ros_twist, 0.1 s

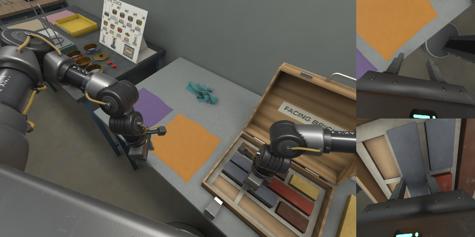R 408 -179 41, 0 0 -100, 91 -41 0, 50. L 362 210 119, 3 -19 -98, -97 -25 2, 60. Base. Head 17 52. Camera 123 22 708, 59 18 -78, 30 -96 0

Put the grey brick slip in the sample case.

right_twist: {linear: {x: -0.004, y: 0.003, z: -0.017}, angular: {x: 0.00, y: 0.00, z: 0.00}}
right_gripper: {position: 0.040}
left_twist: {linear: {x: 0.000, y: 0.000, z: 0.000}, angular: {x: 0.00, y: 0.00, z: 0.00}}
left_gripper: {position: 0.060}
cmd_vel: {linear: {x: 0.000, y: 0.000}, angular: {z: 0.00}}
head: {pan: 0.00, tilt: 0.00}
